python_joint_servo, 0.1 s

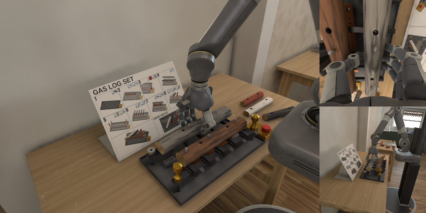R joints 9 20 35 131 -34 38 41, 427 153 109, 3 -1 -100, 99 -10 3, 54, tips 0 -39 176, 30 39 178, 0 38 179, -30 38 179. Torso joints 756. Base. Camera -3 698 644, 64 -54 -54, -67 -74 -6
arm.servo_j([0.152, 0.356, 0.613, 2.294, -0.589, 0.656, 0.721])
arm.gripper.move(0.054)
arm.move_thumb(0.000, -0.039, 0.176)
arm.move_index(0.030, 0.039, 0.178)
arm.move_middle(0.000, 0.038, 0.179)
arm.move_ring(-0.030, 0.038, 0.179)
torso.move(0.756)
base.move(0.000, 0.000, 0.000)

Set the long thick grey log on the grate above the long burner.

arm.servo_j([0.153, 0.357, 0.614, 2.294, -0.589, 0.658, 0.718])
arm.gripper.move(0.062)
arm.move_thumb(0.000, -0.043, 0.176)
arm.move_index(0.030, 0.041, 0.178)
arm.move_middle(0.000, 0.042, 0.178)
arm.move_ring(-0.030, 0.041, 0.178)
